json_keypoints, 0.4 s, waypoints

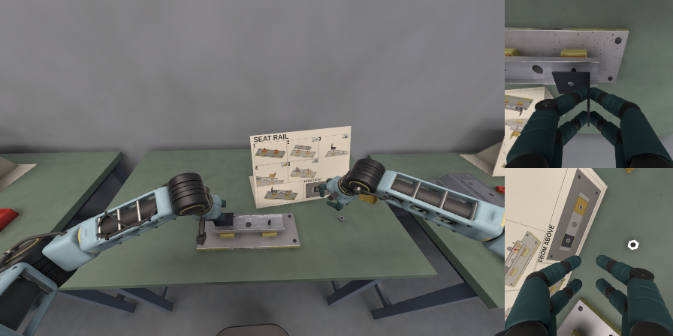R 496 -311 976, 42 -7 -91, -80 -50 -33, 18, tips 18 -17 131, 19 17 131, -19 17 131, -19 -18 131. L 437 99 1001, 39 -4 -92, 4 100 -3, 0, tips 18 6 131, 19 -6 131, -19 -6 130, -19 6 130. Base. Camera 136 -6 1471, 73 -4 -68, -6 -100 0
{"right": {"points": [445.3, -302.5, 1084.5, 510.9, -301.2, 982.2, 480.3, -320.3, 969.5], "thumb": [18.4, -17.4, 131.0], "index": [18.6, 17.1, 131.0], "middle": [-18.6, 17.4, 131.2], "ring": [-18.6, -17.5, 131.1]}, "left": {"points": [390.7, 104.3, 1111.0, 437.7, 109.3, 1000.3, 437.0, 89.3, 1000.9], "thumb": [18.2, 5.6, 131.0], "index": [18.6, -5.8, 130.6], "middle": [-18.6, -5.5, 130.3], "ring": [-18.6, 5.8, 130.1]}, "base": [0.0, 0.0, 0.000]}

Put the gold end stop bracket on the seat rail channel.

{"right": {"points": [485.6, -442.6, 1080.2, 539.6, -450.9, 971.6, 512.4, -478.9, 967.3], "thumb": [18.4, -17.7, 131.1], "index": [18.6, 18.1, 131.3], "middle": [-18.6, 18.2, 131.4], "ring": [-18.6, -18.3, 131.3]}, "left": {"points": [390.8, 104.0, 1111.6, 437.8, 108.7, 1000.9, 437.1, 88.7, 1001.5], "thumb": [17.9, -21.4, 114.0], "index": [18.6, 35.7, 89.4], "middle": [-18.6, 34.4, 92.0], "ring": [-18.6, -34.2, 93.1]}, "base": [0.1, -0.2, 0.000]}
